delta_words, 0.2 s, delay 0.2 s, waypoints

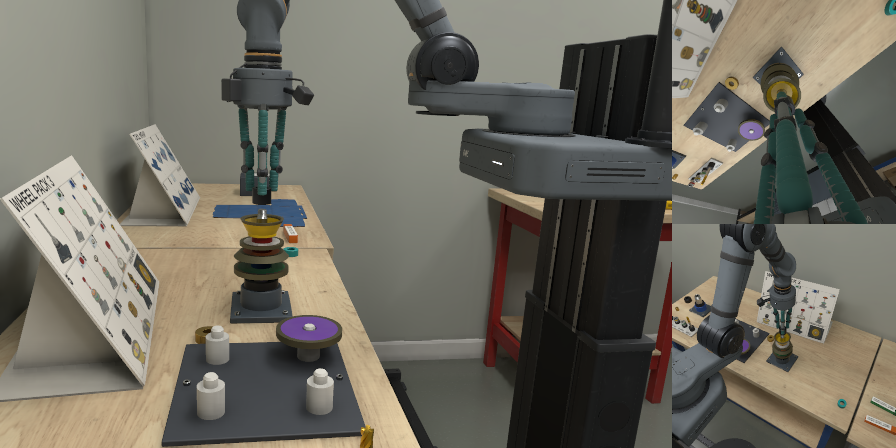R -125 167 973, 0 100 1, -15 -1 99, 32. Base. Camera 403, 1 23 97, 100 -4 0

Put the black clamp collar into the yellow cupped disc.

R down 4 tipaway 0 close 11 B500501500
